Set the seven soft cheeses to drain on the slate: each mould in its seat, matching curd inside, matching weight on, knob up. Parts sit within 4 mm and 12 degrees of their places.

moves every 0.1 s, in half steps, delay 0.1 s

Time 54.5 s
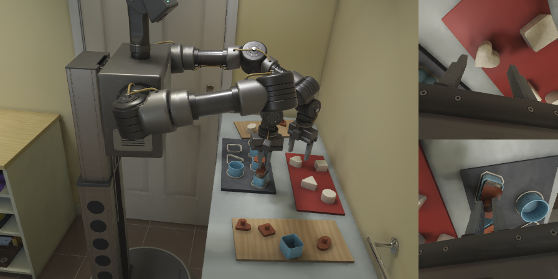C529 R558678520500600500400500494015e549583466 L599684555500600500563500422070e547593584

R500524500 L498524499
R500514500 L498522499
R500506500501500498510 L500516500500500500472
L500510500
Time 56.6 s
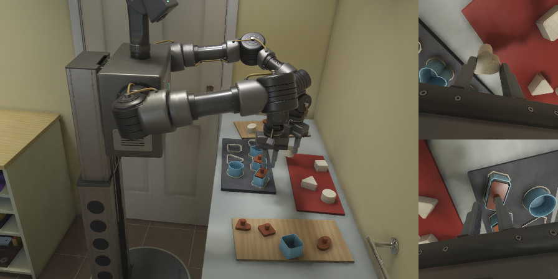C529 R564674519500600501400500505030e549582463 L589678558501600500562500421042e546586597

R598500465507554498527 L426470520
R604500465508556496500e503516491 L421484522
R604500465508556496500e502512501 L426498520
R607500464506558494500 L432506520
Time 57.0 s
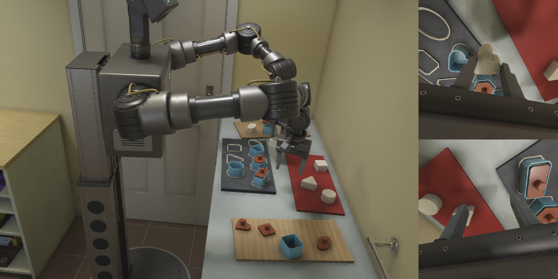C529 R583674512502600505409499541072e549586460 L574671562501600500562499421042e543581611

R604508465506556494500 L446508516e490496530
R598518465504554495500 L458506511
R586528469504546495500 L472502508
R568536478502536494500 L482500503
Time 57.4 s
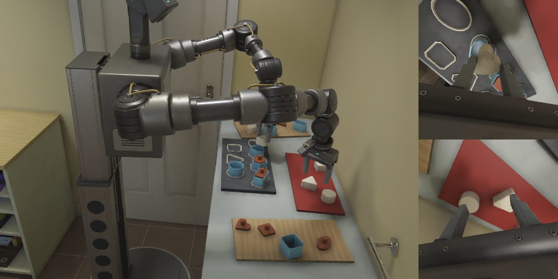C529 R605676504507599508433499574072e550592465 L563672566501600500562500422042e541580618

R547532486502524494500
R528520492499514496500
R511508497499506497500
L498498499
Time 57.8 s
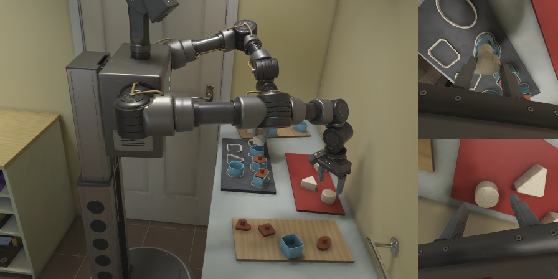C529 R616682500511599507449500586072e550600475 L560672567500600500562500421042e540580619

R500500500
hold
L500500500
R502502501 L499504502500504500500
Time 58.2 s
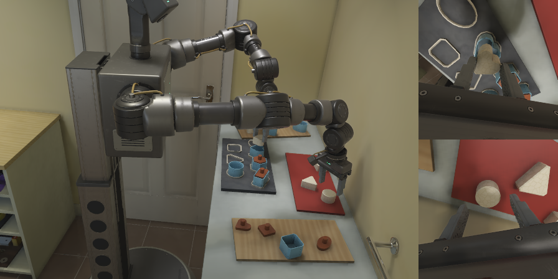C529 R616682500512599507450500586072e549601476 L560672566500600500562500421042e540580619

R504504501502500501500 L499510502499506502500
R503508503 L497518501
R502512501 L497526501
R500516500 L498534499
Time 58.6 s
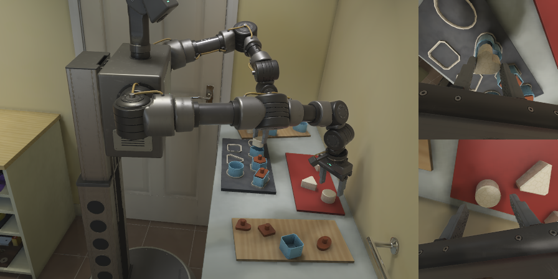C529 R617683500512599507450499586072e549602478 L560674567499600500560500420042e540581619

R500520500 L500536500
R500520500 L500530500
R500518500 L500524500
R500514500 L500514500
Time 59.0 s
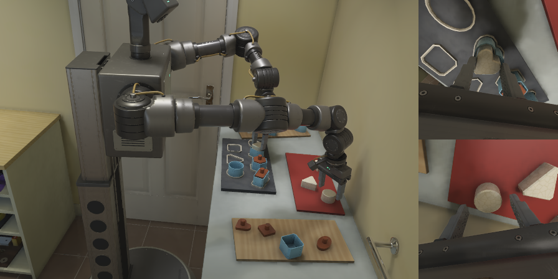C529 R617687500512599507450499586072e549605479 L560682567499600500560500420042e542587619

R498510499501500498472 L500506500500500500514
hold
R501502498500500500500
hold
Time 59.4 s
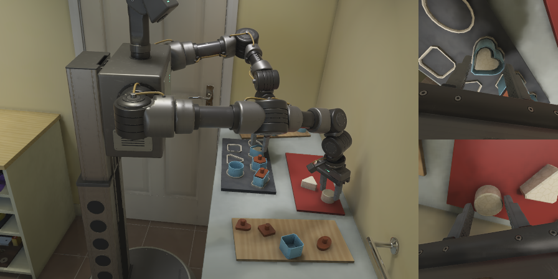C529 R617689500512599508450500586048e549606477 L560683567499600500560500420056e542588619

hold
hold
hold
hold
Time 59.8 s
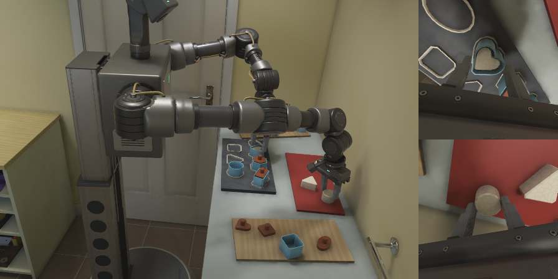C529 R617689501512599507450500586044e549607479 L560683567499600500560500420056e542588619

hold
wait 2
R496490501 L503492503
R489474503 L510482509501498498500
R474448508500496500500 L522470524504498495500
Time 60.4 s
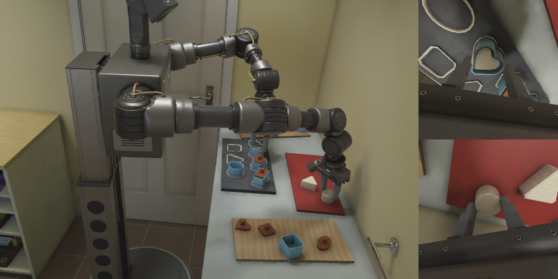C529 R616689501512599507450500586044e549606478 L560683567499600500560500420056e542588619

R454428517500490500500 L534468543504498493500
R434420527500486500500 L553476564508498490500
R417428534500484500500e498434436 L565490578510496489525
R405450538500482500500e495438452 L575498586511496487500
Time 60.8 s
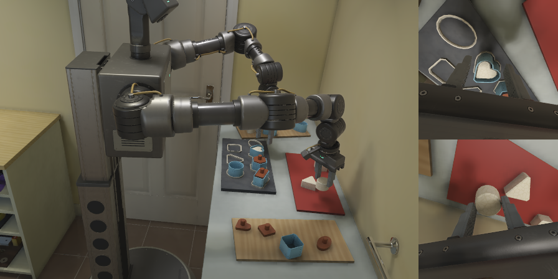C529 R608676504512599508445500583044e550595464 L568677575504600503561500421056e540584623

R396470541499482502500e492450461 L579500592511496487500
R389490541499482502500e494472473 L579500593511496487500
R389498543501480503500e497486484 L579498592511496485500
R391500542501480503500 L577498591511496485500
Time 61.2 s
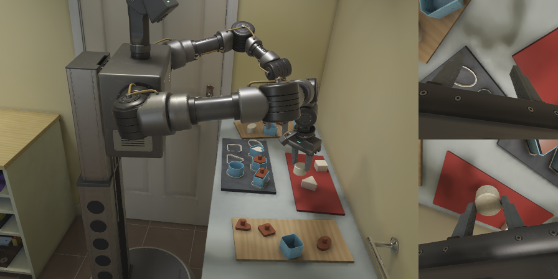C529 R587668512512599509434501575044e549584455 L584677594512599511563500423081e538583627

R389500543499480502500e496480511 L579500592511496485500
R388502545499480502500e495474528 L579504592511496487500
R389504543499480502500e496478532 L577506591511496487500
R389510543499480502500 L579510592513496485500
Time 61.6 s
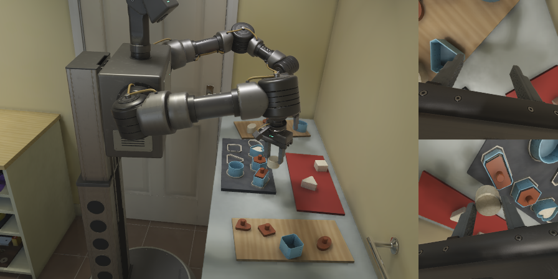C529 R564668521510599510424501565044e548581457 L600677613521596519566500425081e538586629

R394516541499480502500 L577514586513496485500e514542484
R406520534499482504500 L566510574510496489500e511544485
R423518529499486502500 L553506562508498490500e513534481
R447510520501490503500 L539502542507498492500e508520484
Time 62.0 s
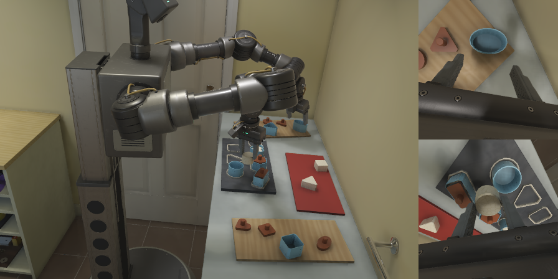C529 R543671530508599511416501554044e548581466 L616679631529592527568500427081e540593625

R467502512 L523498525e507516485
R486500504500498500500 L510498508e501510498
hold
hold
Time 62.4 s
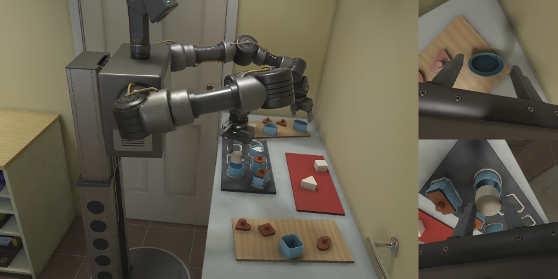C529 R535672533507599512413500550044e548582471 L621679638531590530569500427081e542597623

hold
hold
L501500498
hold
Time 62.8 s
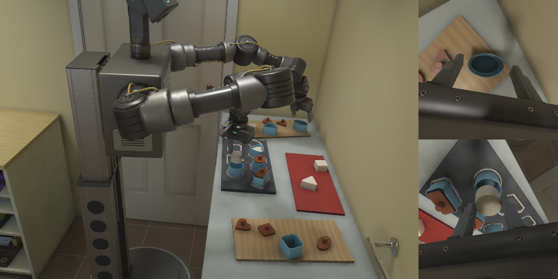C529 R535672533507599512413500550044e548582471 L621679638532590530569500427081e541597623

L499502497
hold
hold
L500498500
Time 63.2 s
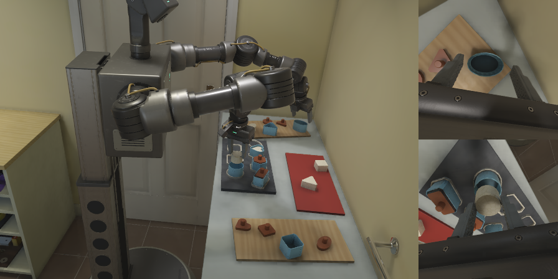C529 R535672533507599512413500550044e548582471 L621679638532590530569500427081e542597623

hold
R498502499502500501500 L500500500501496498500
R499504502 L499504502501490498500
R499510502 L499506502500488500500
R500518500 L500504500500488500500
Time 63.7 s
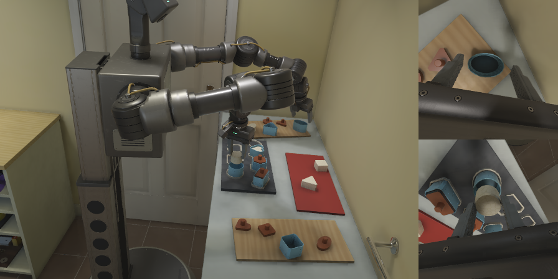C529 R535673533507599513413500550044e548582471 L621680638531590531572500430081e542598622

R500524500 L499504502502488501500
R500528500 L499506502502488501500
R500528500501500498500 L500518500500492500500
R498526499 L500530500
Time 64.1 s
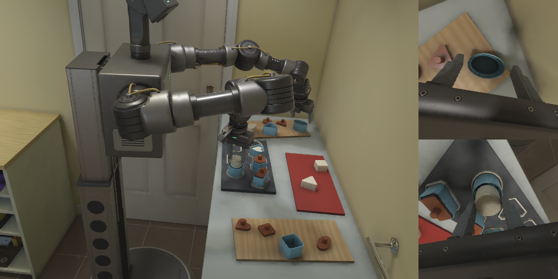C529 R535678533507599513413500550044e549586471 L621681638528590534577500437081e544600617

R498520499 L499534502
R500516500 L500530500
L498518499
R500504500 L500506500
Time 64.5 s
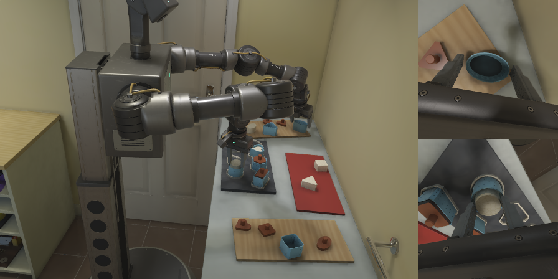C529 R535683533507599513413500550044e549590472 L621688638528590534578500437081e544605615

R498500499
hold
hold
R500500500500500500514 L500500500500500500488
hold
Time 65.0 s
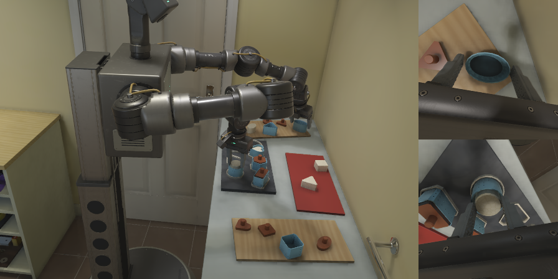C529 R535683533508599513413500550044e549590472 L621688638528590534578500437081e544606615

hold
R500498500
L497498497
R499492497 L490488492500502500500
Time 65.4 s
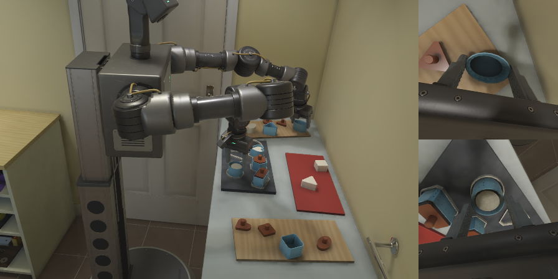C529 R535683533507599513413500550058e549590472 L621688639528590534578500437071e544606615

R499482491 L482474485500504500500
R500472475499496502500 L465452474500508500500e477450564
R501470454497490501500 L446438459500512500500
R500478430496484501500 L431440448500516500500
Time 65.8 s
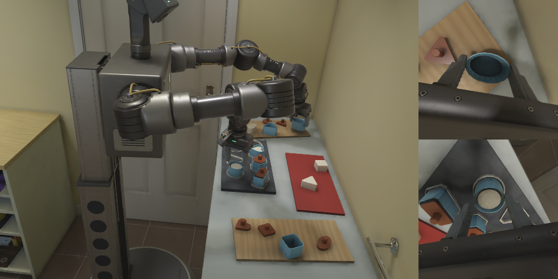C529 R535680531507599513413500549058e549588469 L617683635529590534576500435071e542599623

R500490411495482503467e499482420 L418458437500518500500e467444556
R503498396494478504500e495488406 L411478431499520502500e468458546
R503500389495476503500e490492398 L408494429499522502500e476474534
R502502387493476502500 L408502429499522502500e484486522
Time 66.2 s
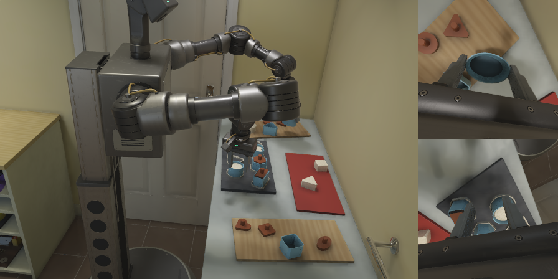C529 R535677514504599510407500537041e549584453 L602674623534589530567500426071e534588636

R500502391493478502500 L408504429499520502500e490484511
R503510389493476502500 L408512429499520502500e501478490
R503520389493476502500 L407520431499520502500e509484478
R503526389493478502500 L407528431501520503500e515496473
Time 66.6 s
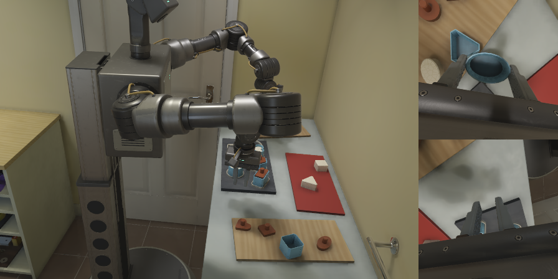C529 R536677490501600507402500521025e544584431 L582675609538589524555499416071e532584639

R503524396494478500500 L414528434499520502500e520506466
R503516408494480500500 L425520441499518502500e521500461
R501506427494484500500 L439508455499514502500e520482452
R500502449496490501500 L458504469499510502500e514478456
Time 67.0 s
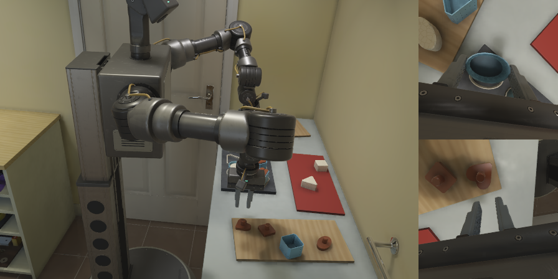C529 R536682468500600502400500505025e537587412 L565680595541589519542500409071e536584632

R500500468498494499500 L474502483
R503500486 L488500492500502500500
hold
R499500502498500499500
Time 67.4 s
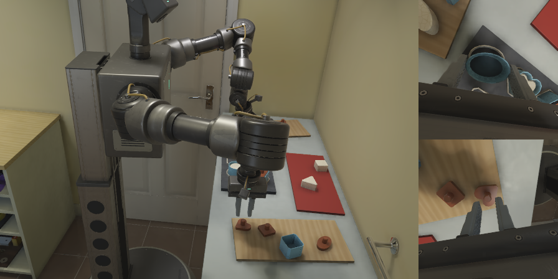C529 R536683461500600501400500499025e532588406 L558680590541590517538500407071e538581626

hold
hold
R503502499 L507504504499500502500
R503508499 L515508507
